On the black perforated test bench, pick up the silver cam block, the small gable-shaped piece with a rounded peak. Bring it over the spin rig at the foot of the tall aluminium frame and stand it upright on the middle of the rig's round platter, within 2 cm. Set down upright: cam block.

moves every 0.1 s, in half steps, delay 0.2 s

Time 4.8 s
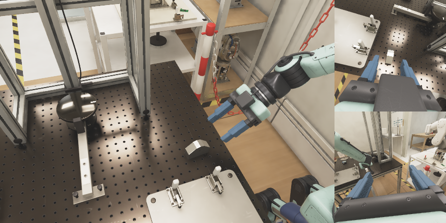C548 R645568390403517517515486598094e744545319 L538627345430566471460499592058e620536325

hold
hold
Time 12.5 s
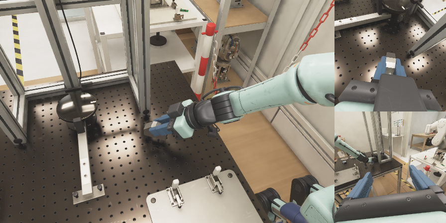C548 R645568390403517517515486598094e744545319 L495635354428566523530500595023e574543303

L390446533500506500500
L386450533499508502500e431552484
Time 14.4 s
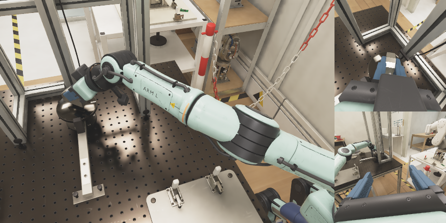C548 R645568390403517517515486598094e744545319 L437622371430566529539500592023e541587314

L500508500
hold
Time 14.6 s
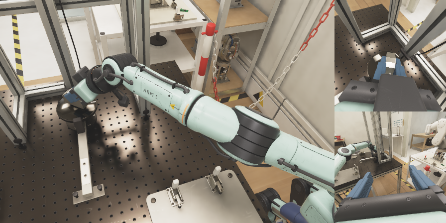C548 R645568390403517517515486598094e744545319 L437623371430566529538500592023e540588313

hold
L500500500500500500500
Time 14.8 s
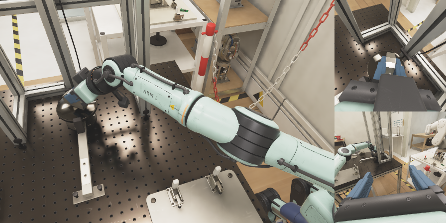C548 R645568390403517517515486598094e744545319 L437624371430565529538500592023e540588313

hold
hold
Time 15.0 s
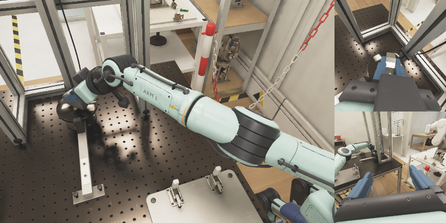C548 R645568390403517517515486598094e744545319 L437624371430565529538500592023e540588313

hold
hold
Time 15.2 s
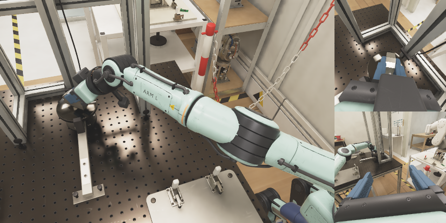C548 R645568390403517517515486598094e744545319 L437624371430566529538500592023e540588313

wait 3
L500500500500500500527
hold
hold
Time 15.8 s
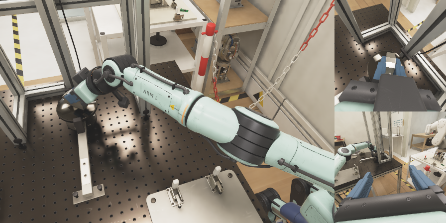C548 R645568390403517517515486598094e744545319 L437624371430566529538500592023e540588313

hold
L503498499
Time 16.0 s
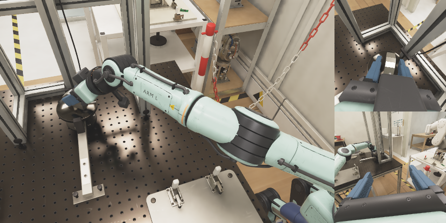C548 R645568390403517517515486598094e744545319 L437624371430566529538500592050e540588313

L510492495
L522482491
